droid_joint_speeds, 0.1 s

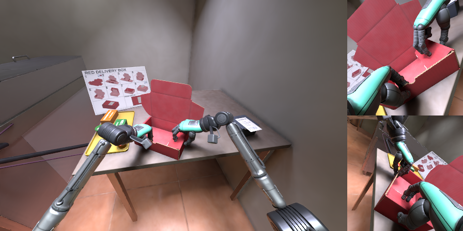R joints 30 26 -10 108 62 -79 -32, 523 -129 885, 13 20 -97, 52 82 24, 33, tips 15 24 124, 23 71 125, 6 74 125, -10 40 63, -21 40 57. L joints 36 17 -31 109 26 -74 8, 547 23 872, 16 -10 -98, -83 52 -19, 0, tips 15 -40 124, 25 -51 126, 6 -52 125, -10 -43 56, -22 -41 51. Torso joints 219. Base. Head -10 26. Camera 157 -17 1287, 81 -16 -56, -18 -98 3

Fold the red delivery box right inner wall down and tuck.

[0.41, 0.01, -0.38, -0.22, -0.25, -0.42, 0.27, 0.71, 0.000, 0.000, 0.000, 0.000, 0.000, 0.000, 0.000, 0.000, 0.000, 0.000, 0.000, 0.000, 0.000, 0.000, 0.000, 0.00, 0.00, 0.00, 0.00, 0.00, 0.00, 0.00, 0.99, 0.000, 0.000, 0.000, 0.000, 0.000, 0.000, 0.000, 0.000, 0.000, 0.000, 0.000, 0.000, 0.000, 0.000, 0.000, 0.000, 0.000, 0.000, 0.00, 0.00, 0.00]
